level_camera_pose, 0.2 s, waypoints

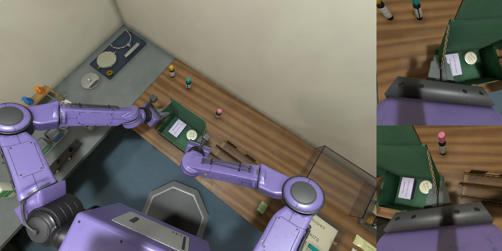R 42 830 194, 23 76 61, 94 0 -35, 6. L -134 831 328, 52 77 37, 57 0 -82, 7. Base. Camera 958, -3 95 30, 100 3 0
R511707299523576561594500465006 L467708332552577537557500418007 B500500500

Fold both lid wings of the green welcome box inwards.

R508708299537573557584500446004 L468708330546573550574500432007
